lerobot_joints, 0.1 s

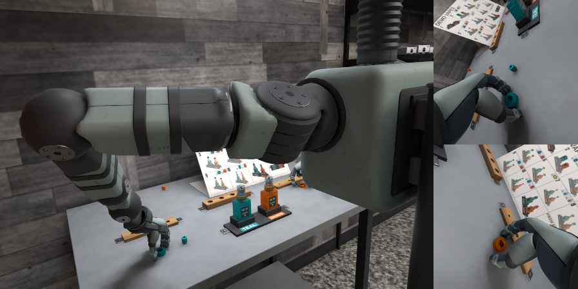R joints 116 43 7 102 -11 5 -71, 492 -293 15, 0 0 -100, 86 51 0, 43, tips 12 11 104, 20 67 106, 5 67 105, -8 34 55. L joints 123 73 16 110 11 -6 -105, 409 327 15, -1 -1 -100, -72 70 0, 42, tips 13 -12 105, 20 -67 105, 6 -67 106, -8 -34 55. Torso joints 806. Base. Camera -240 497 451, 85 -48 -24, -50 -86 -7
{"right_j1.pos": 115.8, "right_j2.pos": 42.9, "right_j3.pos": 6.6, "right_j4.pos": 102.3, "right_j5.pos": -11.5, "right_j6.pos": 5.4, "right_j7.pos": -70.9, "right_grip.pos": 54, "right_thumb_x.pos": 12.1, "right_thumb_y.pos": 11.2, "right_thumb_z.pos": 104.3, "right_index_x.pos": 20.0, "right_index_y.pos": 67.1, "right_index_z.pos": 105.7, "right_middle_x.pos": 5.3, "right_middle_y.pos": 67.0, "right_middle_z.pos": 105.0, "right_ring_x.pos": -8.3, "right_ring_y.pos": 33.7, "right_ring_z.pos": 55.4, "left_j1.pos": 122.6, "left_j2.pos": 73.1, "left_j3.pos": 15.5, "left_j4.pos": 110.0, "left_j5.pos": 10.7, "left_j6.pos": -5.8, "left_j7.pos": -104.9, "left_grip.pos": 52, "left_thumb_x.pos": 12.6, "left_thumb_y.pos": -12.1, "left_thumb_z.pos": 104.8, "left_index_x.pos": 20.1, "left_index_y.pos": -67.2, "left_index_z.pos": 105.4, "left_middle_x.pos": 5.7, "left_middle_y.pos": -66.8, "left_middle_z.pos": 105.9, "left_ring_x.pos": -8.5, "left_ring_y.pos": -33.6, "left_ring_z.pos": 55.3, "t1.pos": 806.3, "forward.pos": 0.0, "left.pos": 0.0, "turn_left.pos": 0.0}

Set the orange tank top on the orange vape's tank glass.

{"right_j1.pos": 115.8, "right_j2.pos": 42.9, "right_j3.pos": 6.6, "right_j4.pos": 102.3, "right_j5.pos": -11.5, "right_j6.pos": 5.4, "right_j7.pos": -70.8, "right_grip.pos": 41, "right_thumb_x.pos": 12.1, "right_thumb_y.pos": 15.7, "right_thumb_z.pos": 104.3, "right_index_x.pos": 20.0, "right_index_y.pos": 61.3, "right_index_z.pos": 105.1, "right_middle_x.pos": 5.3, "right_middle_y.pos": 62.1, "right_middle_z.pos": 105.0, "right_ring_x.pos": -8.3, "right_ring_y.pos": 33.7, "right_ring_z.pos": 55.5, "left_j1.pos": 122.6, "left_j2.pos": 73.1, "left_j3.pos": 15.5, "left_j4.pos": 110.0, "left_j5.pos": 10.6, "left_j6.pos": -5.8, "left_j7.pos": -104.9, "left_grip.pos": 38, "left_thumb_x.pos": 12.6, "left_thumb_y.pos": -17.6, "left_thumb_z.pos": 104.8, "left_index_x.pos": 20.1, "left_index_y.pos": -62.8, "left_index_z.pos": 105.4, "left_middle_x.pos": 5.7, "left_middle_y.pos": -60.4, "left_middle_z.pos": 105.9, "left_ring_x.pos": -8.5, "left_ring_y.pos": -33.4, "left_ring_z.pos": 55.6, "t1.pos": 806.3, "forward.pos": 0.1, "left.pos": 0.0, "turn_left.pos": 0.0}
